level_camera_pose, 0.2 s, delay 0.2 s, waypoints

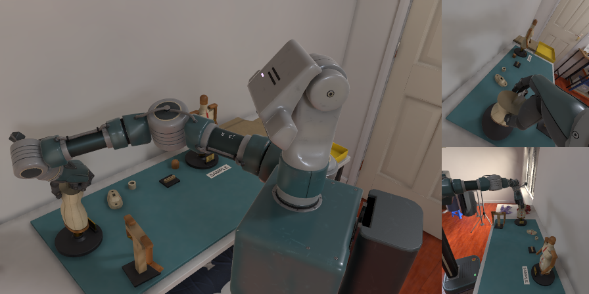R -375 684 827, -19 96 19, 68 -1 73, 51, tips 15 13 124, 24 78 125, 6 80 125, -10 42 56, -22 41 51. Base. Camera 891, 3 54 84, 100 -5 0
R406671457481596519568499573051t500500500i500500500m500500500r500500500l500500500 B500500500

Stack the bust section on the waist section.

R406671457482597518567499574055t500497500i500502500m500502500 B501500500
